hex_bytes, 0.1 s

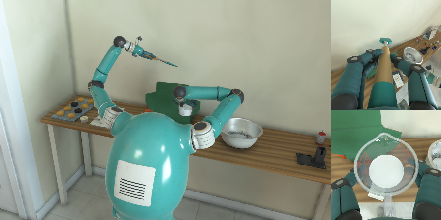R 151 774 1624, 23 65 73, 96 -1 -29, 94, tips 0 -56 146, 12 57 147, -12 54 147. L -66 524 1780, 79 46 41, 55 -22 -81, 11, tips 0 15 145, 12 -14 146, -12 -13 146. Base. Camera 1027, 2 45 89, 100 -3 0

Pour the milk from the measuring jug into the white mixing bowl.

8008008008008008005EE800800800800800800800800800800800800800800800FF28008008008008008008008008007FA7D3800
